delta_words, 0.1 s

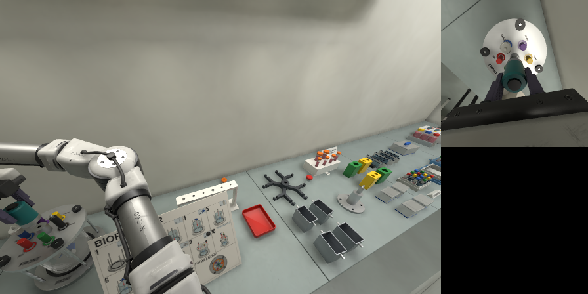R -590 397 251, 1 100 1, -12 0 99, 43. Base. Camera 700, 0 56 83, 100 0 0

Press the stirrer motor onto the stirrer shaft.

R left 1 down 17 tipaway 0 close 10 B500500500
